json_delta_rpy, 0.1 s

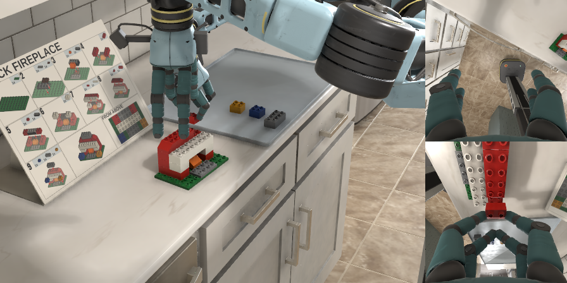R 481 -201 1035, -13 -26 -96, 88 -48 1, 26, tips 19 -21 130, 19 21 131, -19 5 130, -19 -5 130. L 452 291 1274, 0 0 -100, 0 -100 0, 112, tips 19 66 131, 19 -66 131, -19 -66 131, -19 66 131. Base. Camera 315 1206 1726, 8 -87 -48, -100 -8 -1

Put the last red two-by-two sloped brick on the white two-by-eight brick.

{"right": {"position": {"x": -0.4, "y": -0.1, "z": -5.9}, "grip": 0.09, "thumb": {"thumb_x": 0.0, "thumb_y": 2.1, "thumb_z": -1.0}, "index": {"index_x": 0.0, "index_y": -2.7, "index_z": -2.5}, "middle": {"middle_x": 0.0, "middle_y": -2.2, "middle_z": -3.1}, "ring": {"ring_x": 0.0, "ring_y": 2.1, "ring_z": -3.0}}}
